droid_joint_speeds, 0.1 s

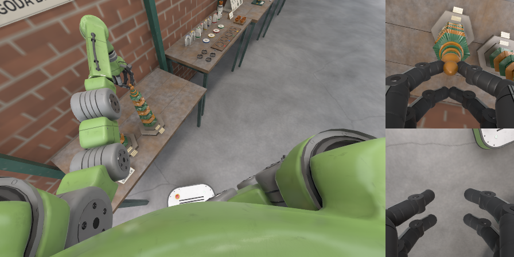R joints 74 -45 88 69 122 146 -21, 169 -503 275, 0 0 -100, 35 93 0, 36, tips 18 -26 147, 18 26 147, -18 26 146, -18 -26 146. L joints 6 52 41 16 54 -138 17, 683 258 421, 3 -2 -100, -87 49 -4, 11, tips 18 14 146, 18 -13 146, -18 -7 143, -18 5 144. Torso joints 779. Base. Camera 97 -10 908, 48 -7 -87, -15 -99 0

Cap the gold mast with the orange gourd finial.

[0.00, 0.00, 0.00, 0.00, 0.00, 0.00, 0.00, 0.72, 0.000, 0.000, 0.000, 0.000, 0.000, 0.000, 0.000, 0.000, 0.000, 0.000, 0.000, 0.000, 0.00, 0.00, 0.00, 0.00, 0.00, 0.00, 0.00, 0.91, 0.000, 0.012, 0.010, 0.000, -0.021, 0.000, 0.000, -0.022, 0.002, 0.000, 0.020, 0.000, 0.000, 0.000, 0.000, 0.00]
